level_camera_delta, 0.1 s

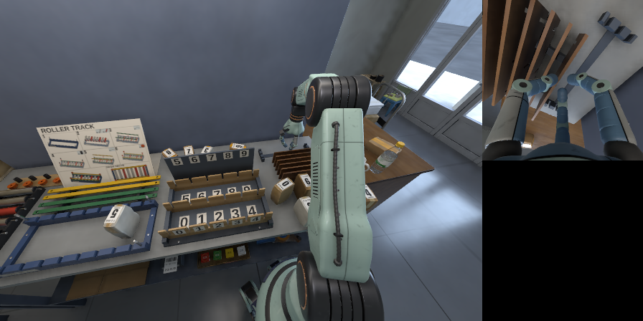R 250 559 619, 1 100 -8, -17 8 98, 19, tips 0 -17 147, 15 9 147, -15 9 147. Base. Head -30 47. Camera 1528, 0 74 68, 100 0 0

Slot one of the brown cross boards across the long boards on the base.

R503514500499500499499t500501499i500499499m500500500 B500500500 E500500
